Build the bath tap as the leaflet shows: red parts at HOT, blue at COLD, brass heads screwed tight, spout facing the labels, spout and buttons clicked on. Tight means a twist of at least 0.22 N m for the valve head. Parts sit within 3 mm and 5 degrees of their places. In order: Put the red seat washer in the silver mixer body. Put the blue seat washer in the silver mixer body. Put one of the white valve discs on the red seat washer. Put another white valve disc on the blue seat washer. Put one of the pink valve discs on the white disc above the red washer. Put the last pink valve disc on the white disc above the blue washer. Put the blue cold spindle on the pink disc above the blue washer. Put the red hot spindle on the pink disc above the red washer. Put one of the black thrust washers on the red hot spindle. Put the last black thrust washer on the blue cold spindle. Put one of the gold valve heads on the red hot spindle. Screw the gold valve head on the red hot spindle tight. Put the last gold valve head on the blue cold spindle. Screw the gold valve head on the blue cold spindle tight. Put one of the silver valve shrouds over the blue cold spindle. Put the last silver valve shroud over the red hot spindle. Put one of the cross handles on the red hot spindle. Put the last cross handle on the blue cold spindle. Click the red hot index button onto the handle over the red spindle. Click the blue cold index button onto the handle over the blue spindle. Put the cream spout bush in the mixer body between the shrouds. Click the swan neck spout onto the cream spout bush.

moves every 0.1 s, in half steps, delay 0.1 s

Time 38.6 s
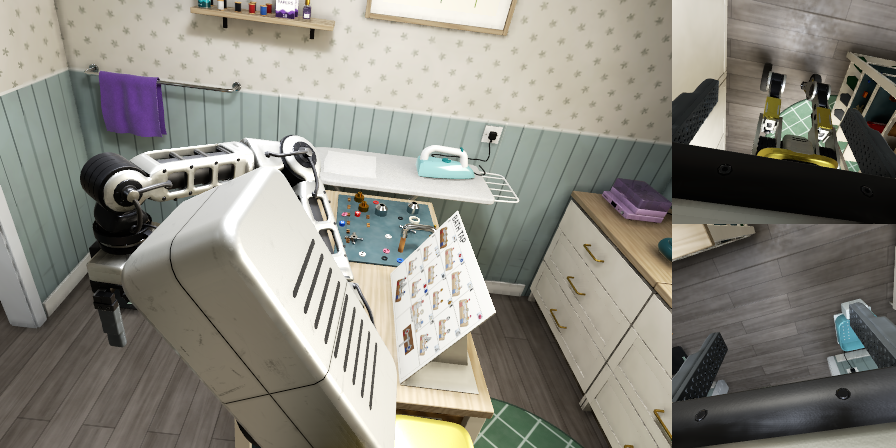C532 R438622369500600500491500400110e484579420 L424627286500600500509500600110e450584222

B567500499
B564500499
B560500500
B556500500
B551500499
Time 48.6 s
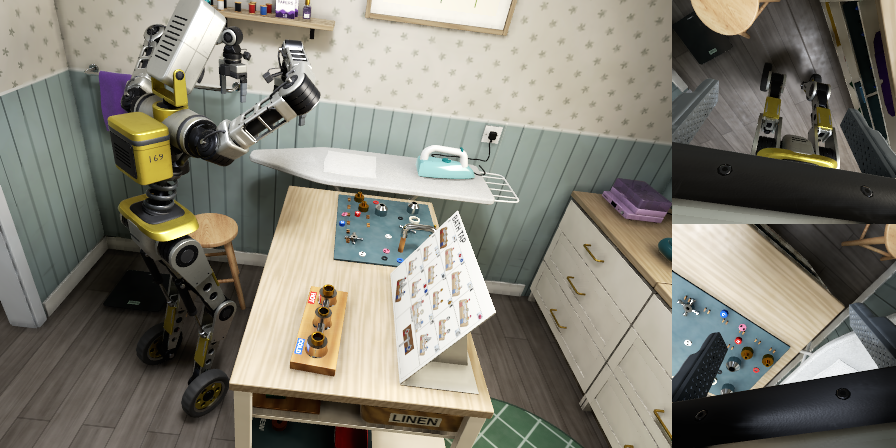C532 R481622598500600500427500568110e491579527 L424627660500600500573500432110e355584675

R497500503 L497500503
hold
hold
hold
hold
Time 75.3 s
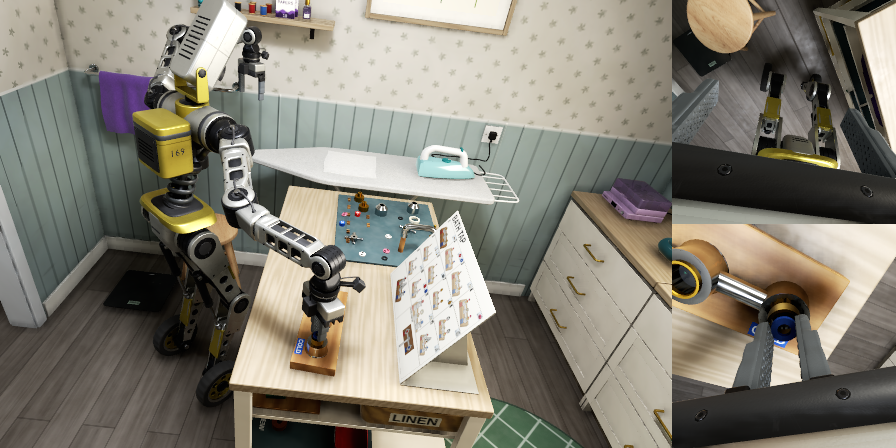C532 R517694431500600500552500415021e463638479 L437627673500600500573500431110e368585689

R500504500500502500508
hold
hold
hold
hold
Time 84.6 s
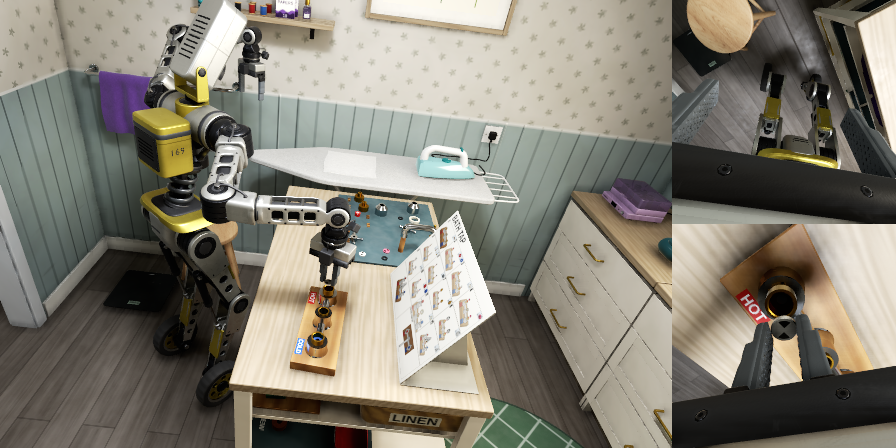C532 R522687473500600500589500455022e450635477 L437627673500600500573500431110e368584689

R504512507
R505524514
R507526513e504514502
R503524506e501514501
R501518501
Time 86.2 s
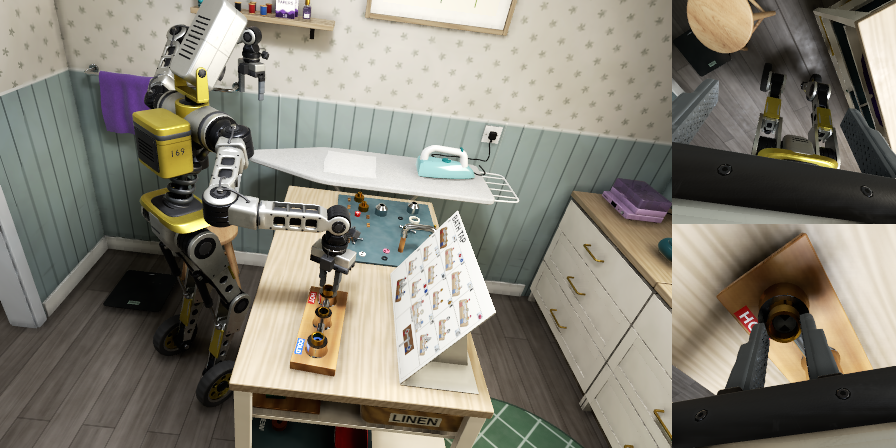C532 R524692478500600500589500454029e452637477 L437627673500600500573500431110e368585689

R540490583500508500500e547504506
R544500593500506500500e555502509
R542504595500506500505e560498512
R542508595500508500500e567498516
R544510593500508500500e571496521
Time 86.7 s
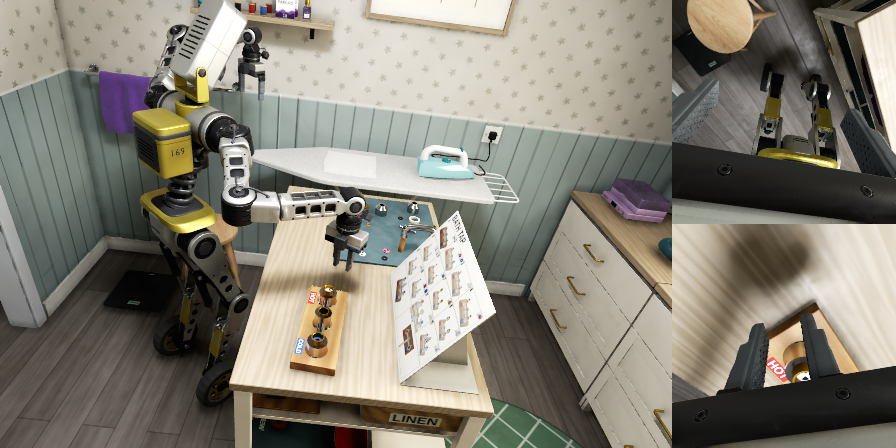C532 R534691500500600500586500449034e467637480 L437627673500600500573500431110e368585689

R545510595501506499500e573492525
R544510593501506499500e570488528
R542512592500508500500e574488535
R542516592500508500500
R540520586501506499500
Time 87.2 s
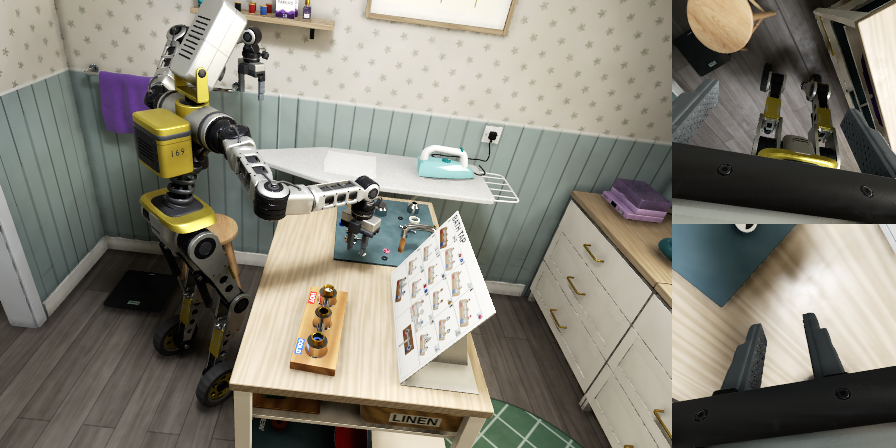C532 R545693523500600499583500444034e483634486 L437627673500600500573500431110e368585689

R533522573501506499500
R524520552
R515518530
R507514516
R503510509
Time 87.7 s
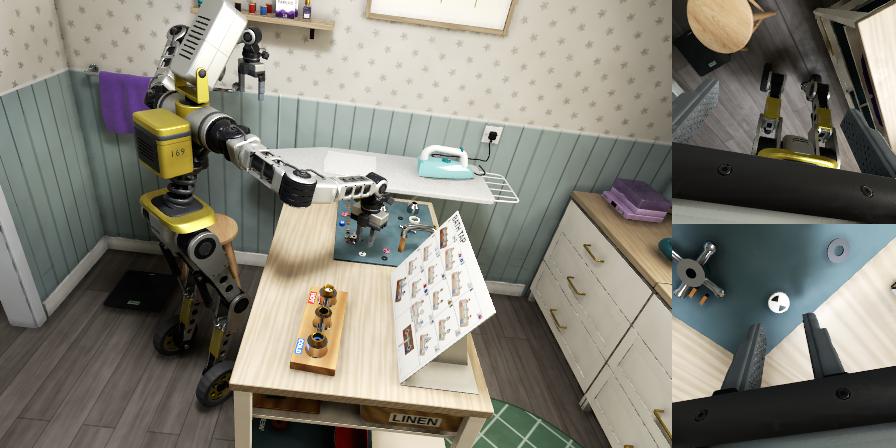C532 R553699540500600500580500440034e497630496 L437627673500600500573500431110e368585689

R503508503500502500500
R501506501
hold
hold
hold
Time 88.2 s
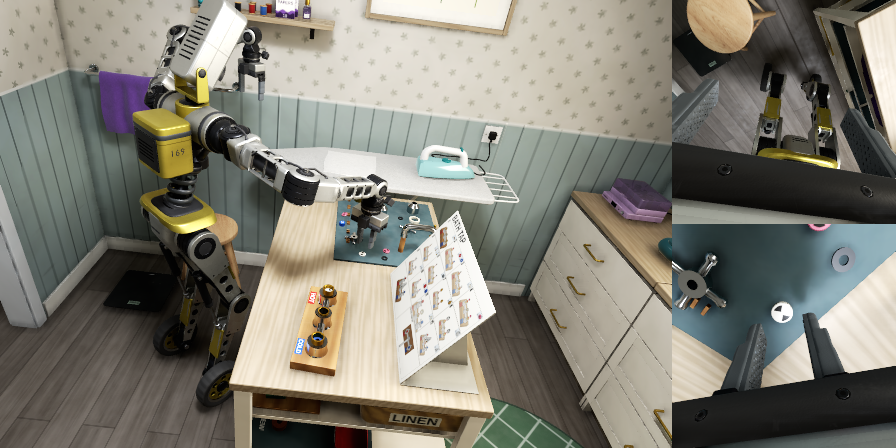C532 R553701541500600500580500440034e498630497 L437627673500600500573500431110e368585689

R499514499
R496528498
R497536500
R499532501
R499526499
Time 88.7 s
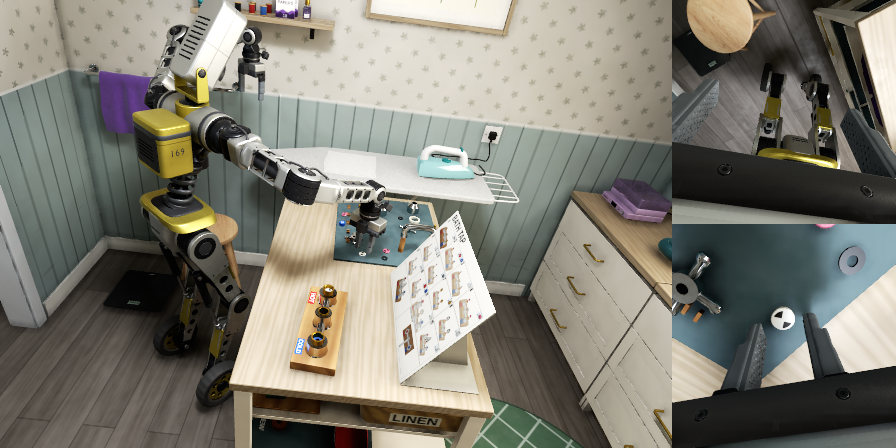C532 R553707541500600500580500440034e499629498 L437627673500600500573500431110e368585689

R500518500
R500510500
R500506500
R500504500
R500504500
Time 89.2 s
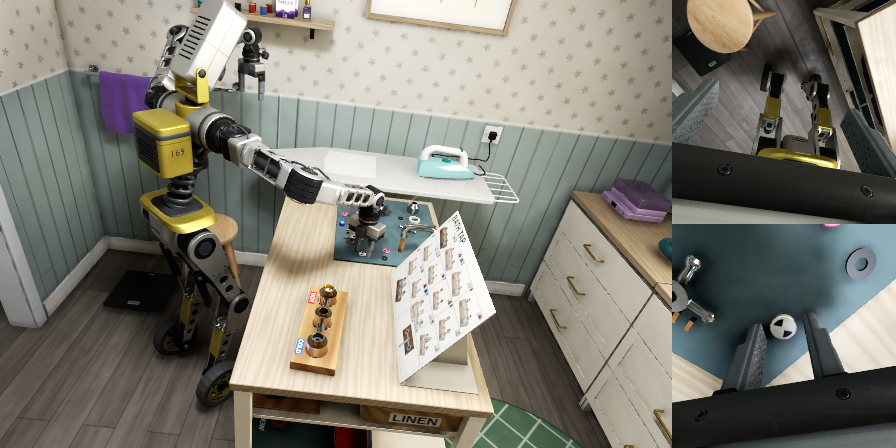C532 R552710541500600500580500440034e500629498 L437627673500600500573500431110e368585689

hold
hold
R500500500500500500485
hold
hold
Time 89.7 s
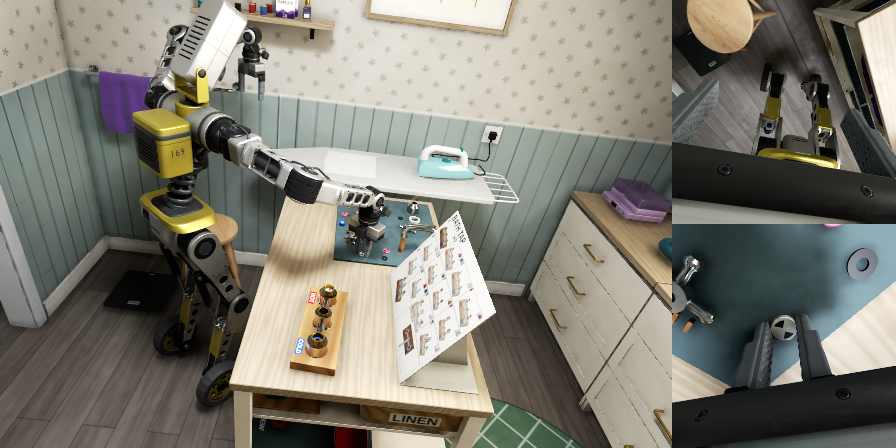C532 R552711541500600500580500440022e500629499 L437627673500600500573500431110e368585689

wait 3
R500478489
R501456475500502500500
R499452441501506501500e460514466
R499460411500508500500e452518460
R496470394500510500500e446516460
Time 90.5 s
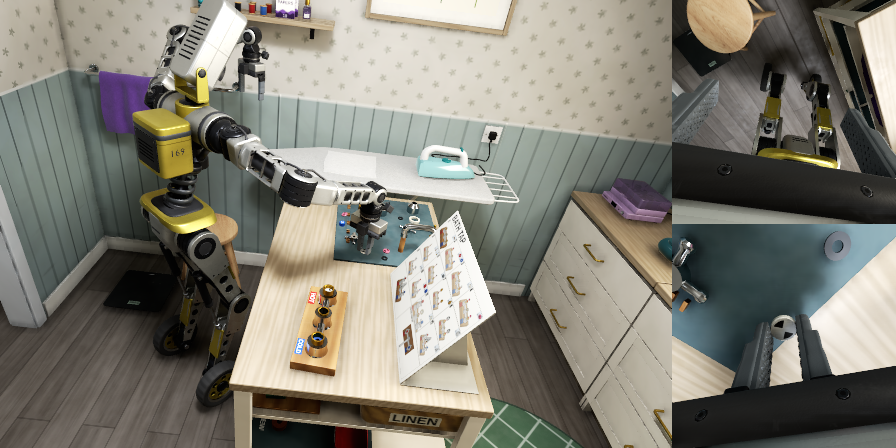C532 R552703532500600500578500437022e492632492 L437627673500600500573500431110e368585689

R492474389499512501500e450518467
R488478391499512501500
R485480391500512500500
R481482389500512500500
R477480390499512501500e454506480
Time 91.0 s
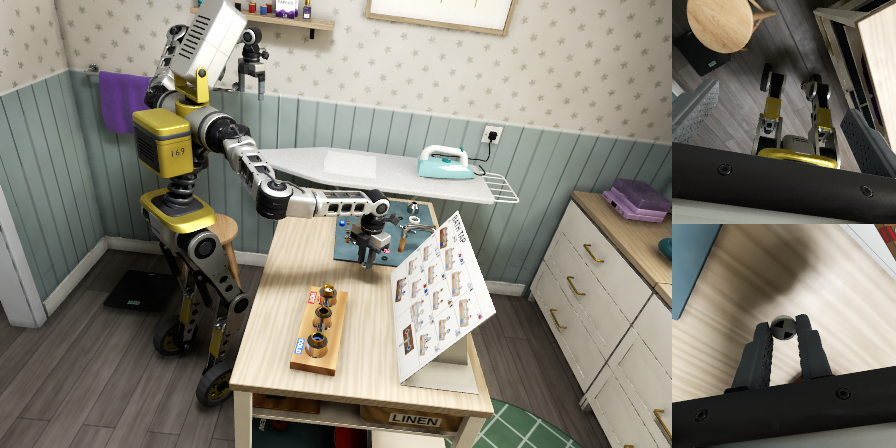C532 R550696502500600501571501429022e479635484 L437627673500600500573500431110e368585689

R472480394497512500500e460506483
R468480396499512499500e461504485
R464480394500512500500e465496486
R461482397500510500500e469494488
R458482400499510501500e468498492
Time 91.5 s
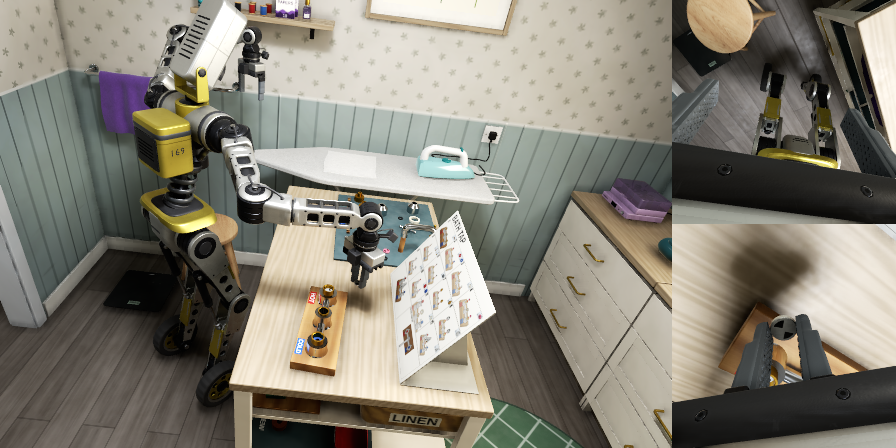C532 R541691474500600501563501422022e469635480 L437627673500600500573500431110e368585689

R452480399499512501500
R449480402500512500500
R445482403499512499500
R441484407497512500500e478492494
R439488409499512501500e484496498
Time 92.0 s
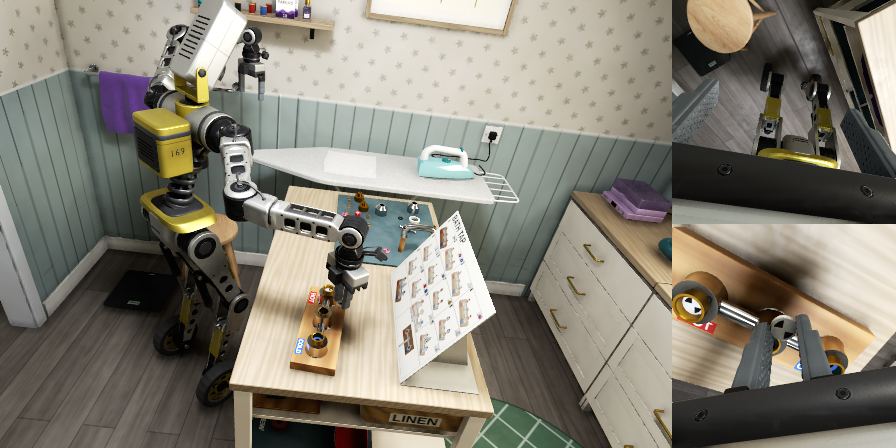C532 R528686447500600500554500416022e462632478 L437627673500600500573500431110e368585689

R445496420500510500500
R453502438500508500500
R467506459
R481510477499502501500
R492512488
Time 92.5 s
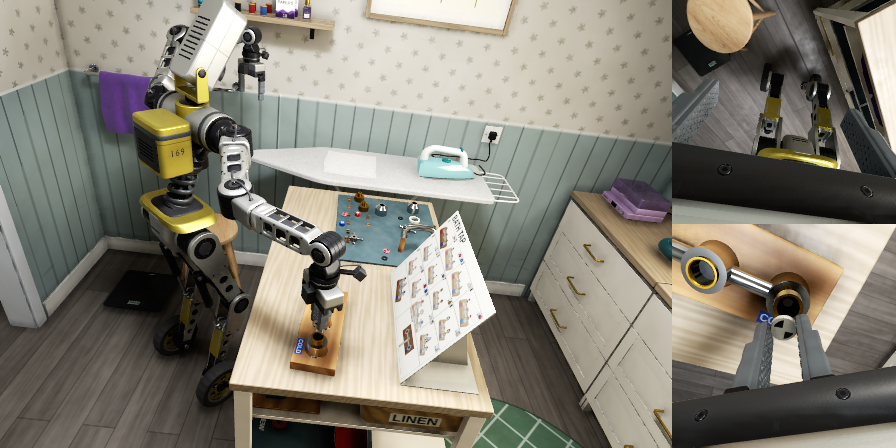C532 R515685431500600500548500412022e461632478 L437627673500600500573500431110e368585689

R497510494
hold
R500502500
hold
R500502500
hold
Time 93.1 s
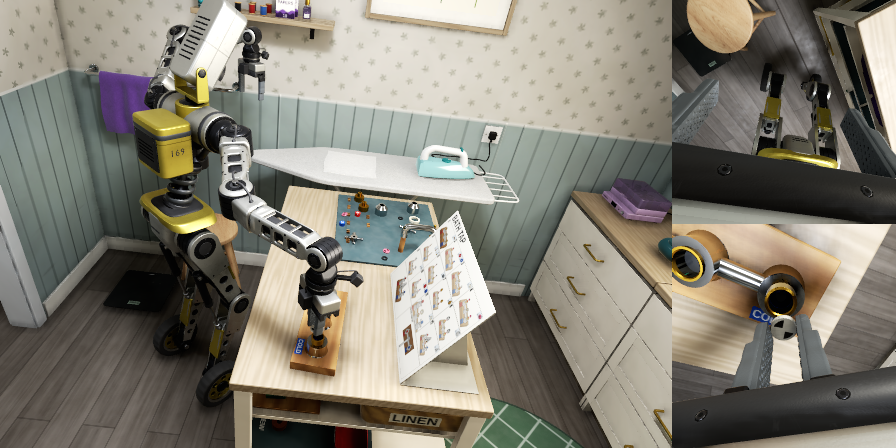C532 R515687430500600500548500412022e461632478 L437627673500600500573500431110e368585689

hold
R507512504
R514524509
R512528507
R507524504
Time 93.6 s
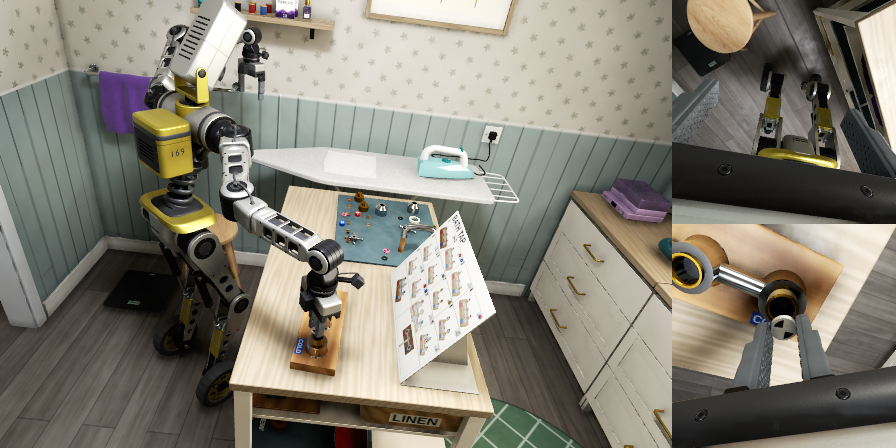C532 R516690431500600500548500412022e462633478 L437627673500600500573500431110e368585689

R503516500
R500512500
R500508500
R500504500500500500510
R500500500500500500507
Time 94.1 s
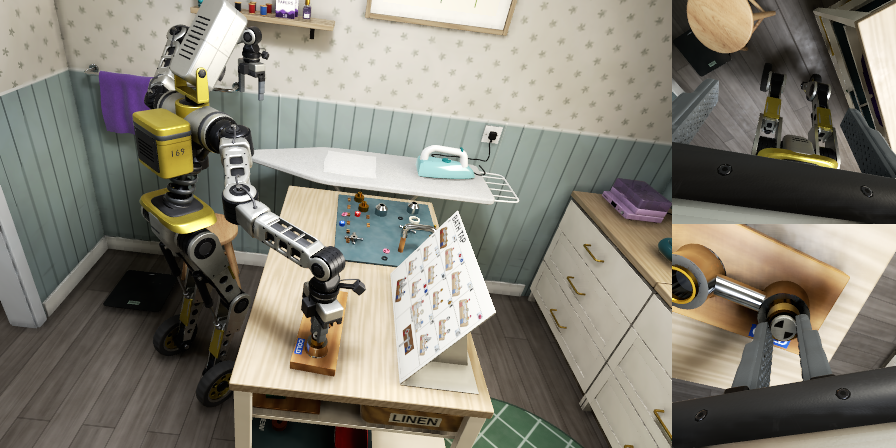C532 R517694431500600500548500412024e463635478 L437627673500600500573500431110e368585689

R500500500
hold
hold
hold
hold
R509484519500502500500
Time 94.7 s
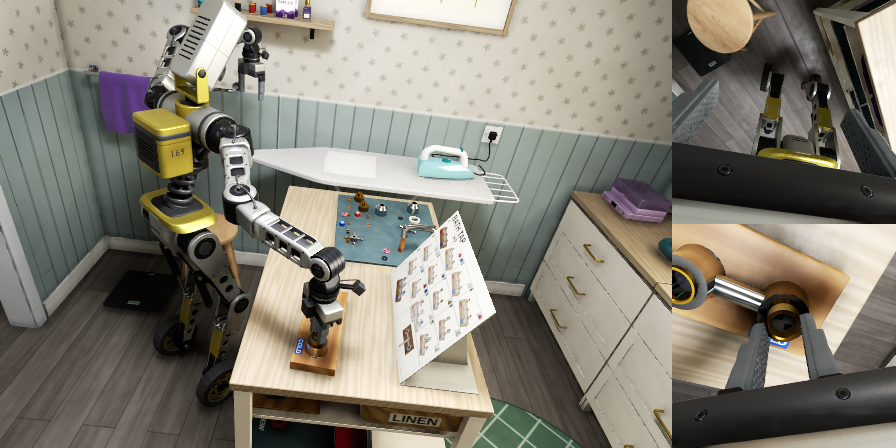C532 R517694431500600500548500412029e463635478 L437627673500600500573500431110e368585689

R518470540500504500500
R532472569500508500500e480500497
R544486591500510500500e489512500
R550496601500512500500
R549502602500512500505
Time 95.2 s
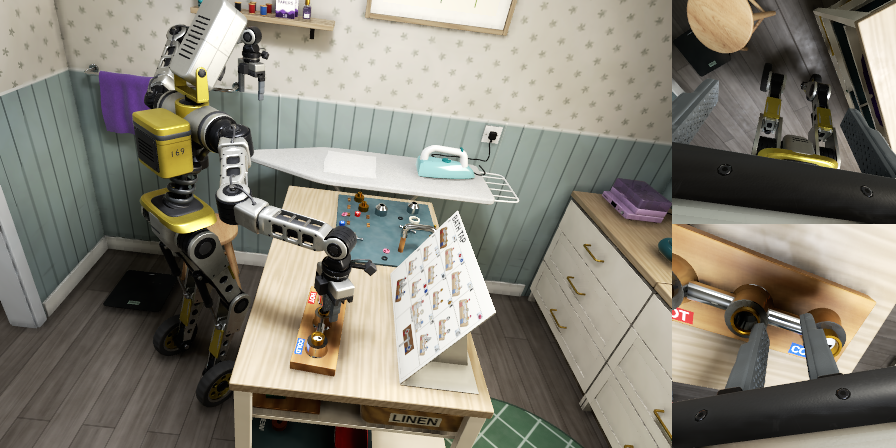C532 R526689450500600499541500409029e460636478 L437627673500600500573500431110e368585689

R549504602501510499500
R549506602501510499500e528510507
R552506602503510500500e536508510
R552508602501512501500e542506513
R549508602500512500500e546502514
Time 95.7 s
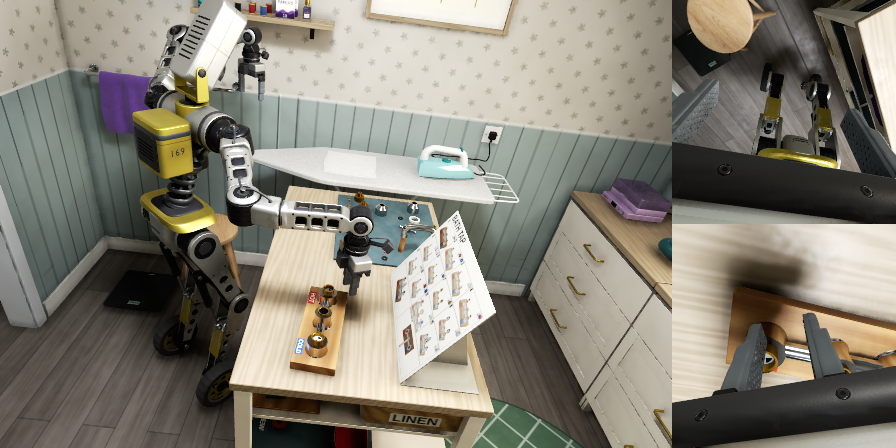C532 R540691477500600500532500405034e468637480 L437627673500600500573500431110e368585689

R549506602500510500500e549498517
R549506602501510499500e555494520
R549506602501512499500e559492525
R549506602500512500500e565490532
R549506602500510500500
